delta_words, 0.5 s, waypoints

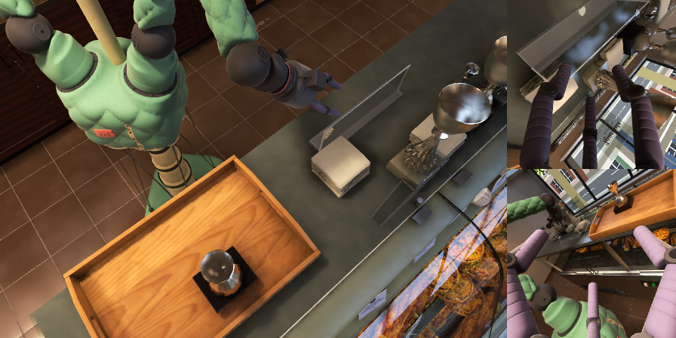R -608 528 434, 92 7 -38, -39 12 -91, 102. L 142 634 478, 69 69 19, 44 -62 65, 55. Camera 799, -3 90 44, 100 4 0

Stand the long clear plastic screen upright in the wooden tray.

R right 2 near 1 L right 92 down 21 away 41 ccw 23
